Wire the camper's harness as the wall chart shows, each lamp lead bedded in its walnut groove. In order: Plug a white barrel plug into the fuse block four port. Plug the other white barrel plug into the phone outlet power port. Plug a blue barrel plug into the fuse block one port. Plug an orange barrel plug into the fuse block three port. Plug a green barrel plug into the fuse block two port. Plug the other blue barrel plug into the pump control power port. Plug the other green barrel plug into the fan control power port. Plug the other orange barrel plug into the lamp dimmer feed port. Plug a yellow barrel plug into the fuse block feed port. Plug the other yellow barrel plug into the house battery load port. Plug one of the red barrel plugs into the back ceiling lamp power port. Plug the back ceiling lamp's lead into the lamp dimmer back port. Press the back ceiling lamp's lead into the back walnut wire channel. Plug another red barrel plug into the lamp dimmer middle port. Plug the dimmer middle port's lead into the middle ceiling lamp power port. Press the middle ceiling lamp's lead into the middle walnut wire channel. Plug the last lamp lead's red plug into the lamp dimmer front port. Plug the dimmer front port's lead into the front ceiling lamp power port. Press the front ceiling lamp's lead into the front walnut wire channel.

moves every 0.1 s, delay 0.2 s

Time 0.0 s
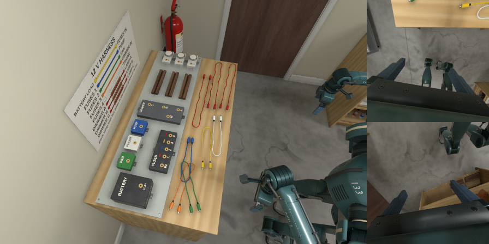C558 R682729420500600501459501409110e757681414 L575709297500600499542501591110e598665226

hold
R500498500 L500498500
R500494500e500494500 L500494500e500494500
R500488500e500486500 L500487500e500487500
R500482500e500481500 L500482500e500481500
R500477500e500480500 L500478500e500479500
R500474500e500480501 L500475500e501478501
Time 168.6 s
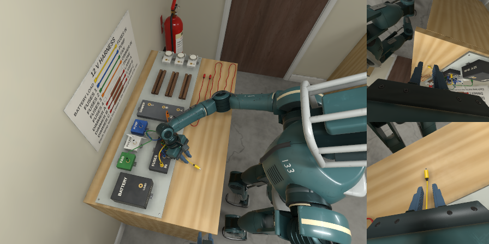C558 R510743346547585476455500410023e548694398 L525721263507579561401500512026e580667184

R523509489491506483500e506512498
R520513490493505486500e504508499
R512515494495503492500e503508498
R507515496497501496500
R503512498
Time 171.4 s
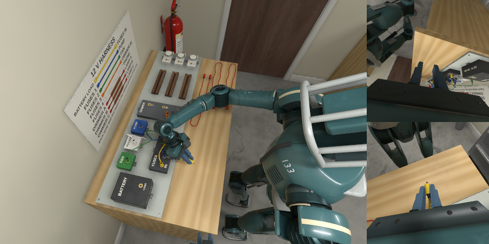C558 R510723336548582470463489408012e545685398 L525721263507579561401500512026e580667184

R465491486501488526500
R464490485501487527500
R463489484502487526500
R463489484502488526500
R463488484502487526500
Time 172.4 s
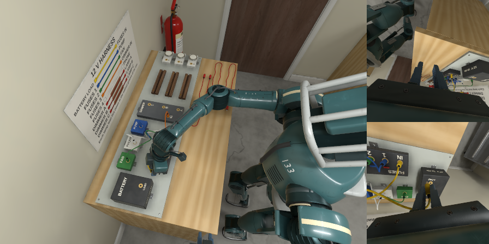C558 R470711319467593482526490404012e539670384 L525721263507579561401500512026e580667184

R476525488500494513500
R486532495500498506500
R493531498
R497523499
R499512499
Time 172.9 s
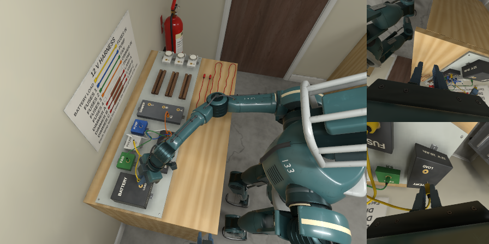C558 R457721313447582478539501408012e539676379 L525721263507579561401500512026e580667184

hold
hold
hold
hold
hold
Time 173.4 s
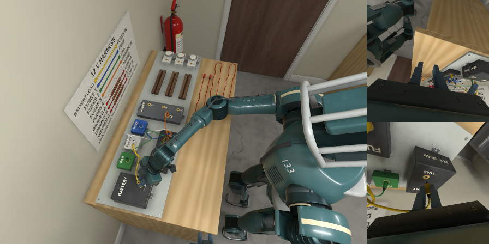C558 R457725312447582478539501408012e539679378 L525721263507579561401500512026e580667184

hold
hold
R500505500
R500510500
R500510500
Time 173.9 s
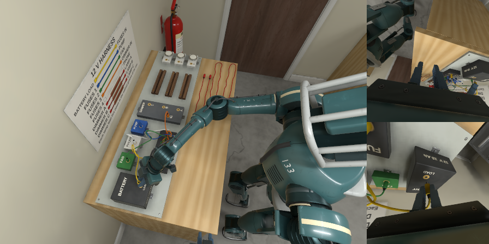C558 R457725312447582478539501408012e539679378 L525721263507579561401500512026e580667184

R500507500
R500505500e500499500
R500505500
R499504500
R497505499500500499500
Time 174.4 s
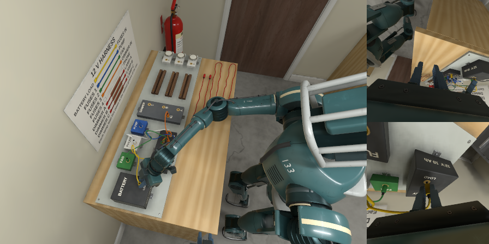C558 R457729312447582478539501408012e539681377 L525721263507579561401500512026e580667184

R498506499
R499508500500500498500
R499511500501500497500
R499512500
R500514500501500498500
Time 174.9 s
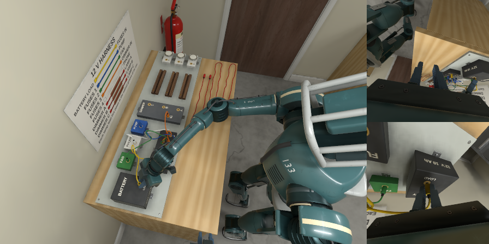C558 R457730312448583478539500408012e539681376 L526721263507579561401500512026e580667184

R499516500
R500512500501500498500
hold
hold
R500505500
R501500500
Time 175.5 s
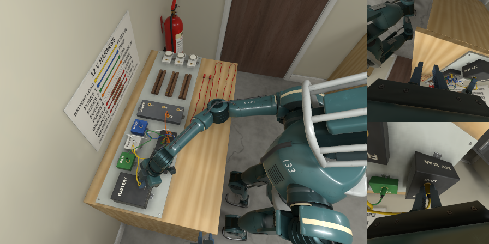C558 R457731312449583479539501408012e539681375 L526721263507579561401499512026e580667184

R501498499
hold
hold
hold
R501498499500500500514
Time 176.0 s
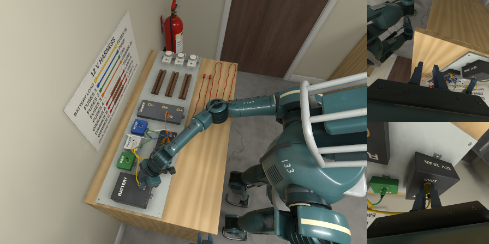C558 R457731312450584479539501408012e539681375 L525721263507579561401500512026e580667184

hold
R501499500
hold
hold
R500500501
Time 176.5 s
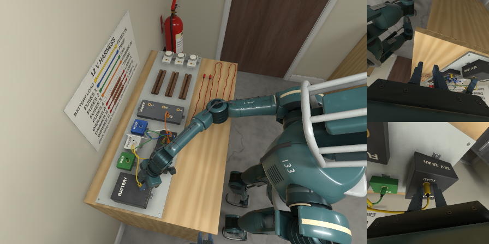C558 R457731312450584479539501408026e539681375 L525721263507579561401500512026e580667184

R502497501 L499500501
R506487503 L493498509500501500500
R510475505 L486495519500502500500
R513460506e498481519 L477491530500503500500
R515449507499500499500e499474521 L470489538500504500500
R519449513497505496500e501474523 L467488542500504500500
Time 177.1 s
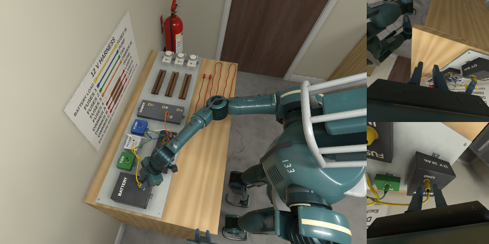C558 R459725313450584479539501408026e539679379 L522720267508579561401500514026e574665185

R524457519495510493500 L467488543500504500500
R531476526492516490500 L467488543500504500500
R536495532489521487500 L468488541500504500500
R538506535488523486500 L474490534501503501500
R538510535489523486500 L482493524501502501500
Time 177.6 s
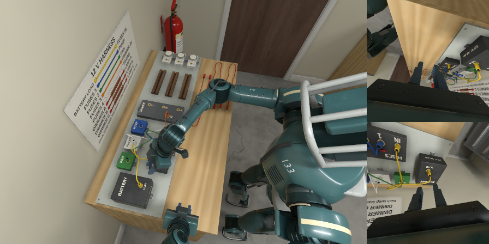C558 R471702322454586479525490404026e540668393 L505714289514579560402501522026e544657199

R539511534489523486500e520512537 L491497512
R539511533488523486500e524512538
R538510534488524486500
R539510534488524485500
R538510533488523485500
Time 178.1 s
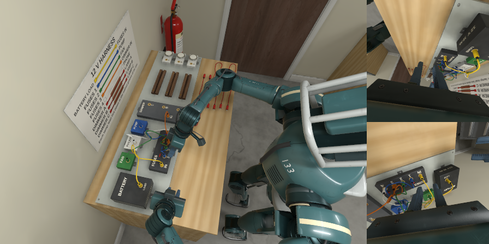C558 R492706341467591476478468408026e551675414 L496711300516579560403500525026e534655209

R538511534488523485500
R538510533488523486500
R538510532488523486500
R538510532488523486500
R538509533488523486500e556494528
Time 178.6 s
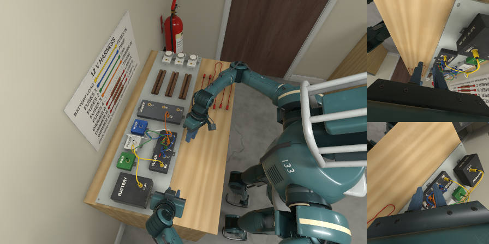C558 R512711359478592467434461436026e570682433 L496711300516579560403500525026e534655209

R537509533488523486500 Le499496502
R536508532488523486500
R536508531488523486500
R536508532488523486500
R536508532488522486500
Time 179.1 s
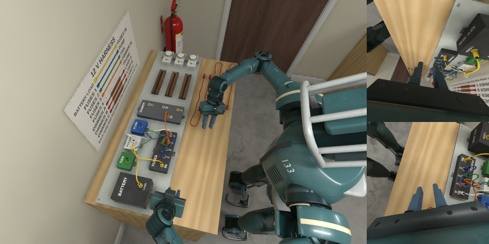C558 R533716377483587454406472480026e601678448 L496711300516579560403500525026e534654209

R534507531488521487500
R528506526490518489500 L499500500
R519504518494513493500
R510503509497507496500
R503501503 L500500500
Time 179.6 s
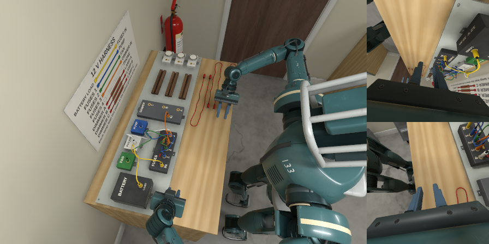C558 R551720394482580442403495523026e631661448 L496711300515579560403500525026e534654209

hold
hold
hold
B500499500
B500497500
B500494500
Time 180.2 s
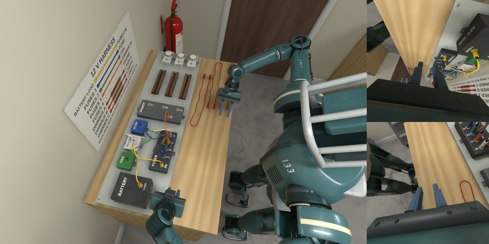C558 R553721397481579441404499529026e634658448 L496711300516579560403500525026e534654209

B500492500
B500490500
B500488500
B500486500
B500483500
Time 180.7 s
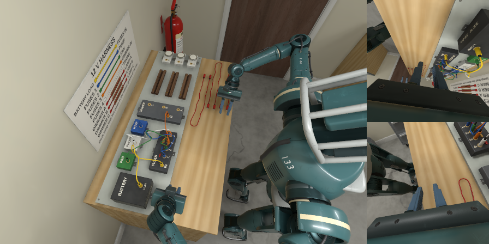C558 R554721400482579442404499529026e634658451 L497711304515579560403500525026e535654213

B500481500
B500479500
B500478499
B500476499
B500474500
